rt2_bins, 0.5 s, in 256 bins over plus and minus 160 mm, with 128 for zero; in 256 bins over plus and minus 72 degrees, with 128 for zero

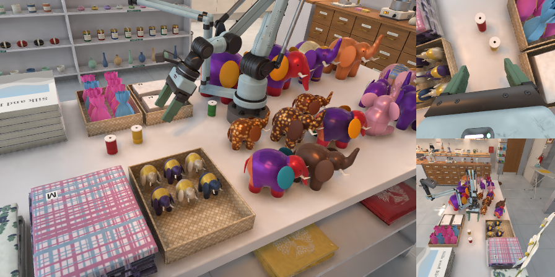R 263 -220 126, 33 -42 -85, -78 -62 0, 80. Camera 955 112 565, -79 -21 -58, -30 95 6

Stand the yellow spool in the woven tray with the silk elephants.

0 133 87 109 124 124 121 38
